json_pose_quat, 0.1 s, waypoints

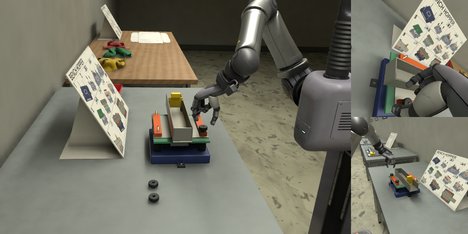R 422 5 153, -1 0 -100, 81 -59 -1, 23, tips 12 15 104, 13 64 105, 5 36 62, -9 34 55. Base. Camera 617 876 522, -12 -92 -38, -99 11 4
{"arm": {"position": [0.422, 0.005, 0.153], "rotation": [0.002, -0.891, -0.455, 0.003], "gripper": 0.023, "thumb": [0.012, 0.015, 0.104], "index": [0.013, 0.064, 0.105], "middle": [0.005, 0.036, 0.062], "ring": [-0.009, 0.034, 0.055]}, "base": [0.000, 0.000, 0.000]}

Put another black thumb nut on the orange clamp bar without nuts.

{"arm": {"position": [0.426, 0.026, 0.153], "rotation": [0.005, -0.838, -0.545, 0.000], "index": [0.012, 0.063, 0.105], "middle": [0.005, 0.037, 0.061]}}
